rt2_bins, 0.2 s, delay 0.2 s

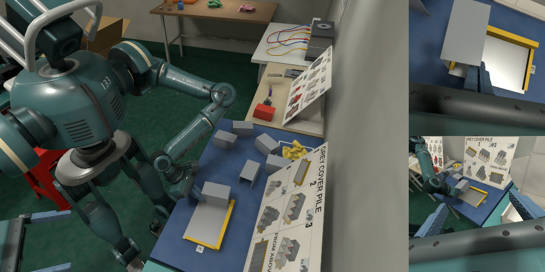R 328 -252 335, 49 80 -35, 86 -52 1, 110. L 390 115 68, 59 22 -78, 35 -94 0, 2. Base. Camera 700 -232 826, -45 56 -70, 80 60 -4

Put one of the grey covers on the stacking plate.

0 128 128 128 128 128 128 0 128 128 128 127 128 127 255 128 128 128
